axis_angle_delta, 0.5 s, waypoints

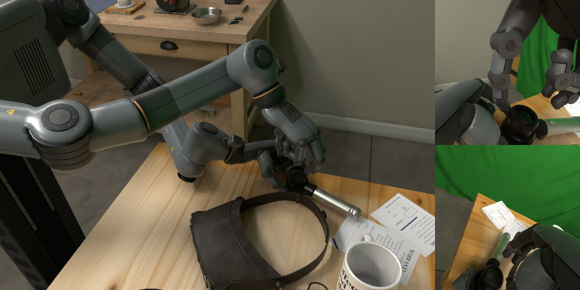R 697 102 91, -1 1 -100, 93 -38 -1, 55, tips 17 11 124, 27 83 124, 6 83 124, -13 40 67. L 691 113 18, 73 -23 -64, -35 -94 -6, 31, tips 16 -11 124, 26 -74 125, 6 -44 70, -13 -40 62. Camera 762 -458 587, -31 71 -63, 94 35 -6

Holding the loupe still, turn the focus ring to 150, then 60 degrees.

right position: 0.7 0.1 -3.3; rotation: 0.18 -0.87 -0.46 0.1; gripper: 5.3; thumb: 0.0 0.2 0.0; index: 0.0 -0.2 0.0; middle: 0.0 -0.2 0.0; ring: 0.0 0.0 0.0
left position: 0.0 0.0 0.0; rotation: 0.67 0.33 -0.67 0.1; gripper: 1.6; thumb: 0.2 -1.7 -0.2; index: -0.2 1.8 -0.4; middle: 0.0 0.0 -0.5; ring: 0.0 -0.1 -0.4
